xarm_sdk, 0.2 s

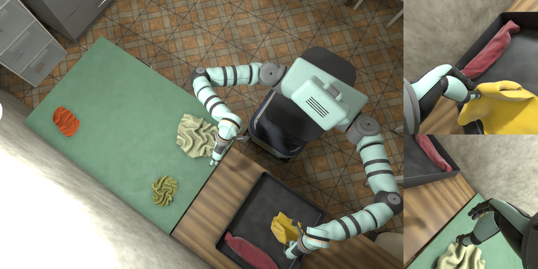R 601 -206 134, 0 0 -100, 100 9 0, 51, tips 13 7 105, 18 71 105, 3 71 105. L 737 229 77, -10 0 -99, -99 0 10, 0, tips 13 -27 105, 18 -38 104, 3 -39 105. Base. Camera 785 -148 1245, -20 -15 -97, -57 82 -1
right.set_servo_cartesian([600.8, -205.8, 133.5, 180.0, 0.1, 95.4])
right.set_gripper_position(536)
right.move_thumb(12.6, 7.4, 104.7)
right.move_index(17.5, 70.7, 105.4)
right.move_middle(3.4, 71.1, 105.2)
left.set_servo_cartesian([737.4, 228.6, 77.4, 174.2, -0.2, -90.0])
left.set_gripper_position(0)
left.move_thumb(13.1, -27.0, 105.3)
left.move_index(17.8, -38.3, 104.2)
left.move_middle(3.2, -38.6, 104.6)
base.move(0.0, 0.0, 0.0)

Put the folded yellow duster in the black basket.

right.move_thumb(12.6, 7.0, 104.8)
right.move_index(17.8, 71.5, 105.5)
right.move_middle(3.7, 70.5, 105.2)
left.set_servo_cartesian([745.7, 228.6, 66.7, 173.1, -0.4, -90.0])
left.move_thumb(18.1, -65.6, 85.2)
left.move_index(13.5, -16.7, 90.3)
left.move_middle(4.2, -28.5, 97.7)
